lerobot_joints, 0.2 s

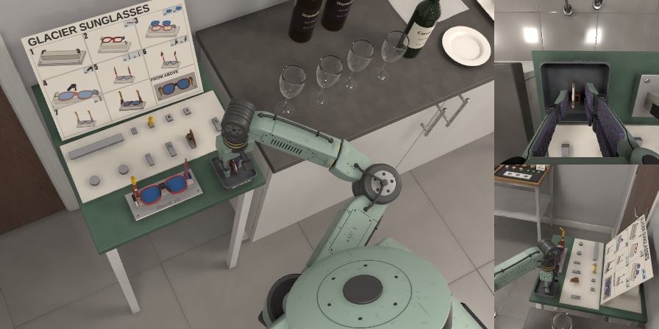R joints 78 101 -77 112 106 -98 47, 640 -155 18, 0 0 -100, 18 98 0, 28. Torso joints 593. Camera 149 320 1372, 31 -34 -89, -61 -79 9
{"j1.pos": 77.9, "j2.pos": 101.3, "j3.pos": -76.5, "j4.pos": 111.5, "j5.pos": 105.6, "j6.pos": -98.1, "j7.pos": 46.6, "grip.pos": 23, "t1.pos": 593.0}

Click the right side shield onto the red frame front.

{"j1.pos": 77.9, "j2.pos": 103.0, "j3.pos": -75.6, "j4.pos": 110.6, "j5.pos": 107.4, "j6.pos": -98.6, "j7.pos": 46.2, "grip.pos": 23, "t1.pos": 592.6}
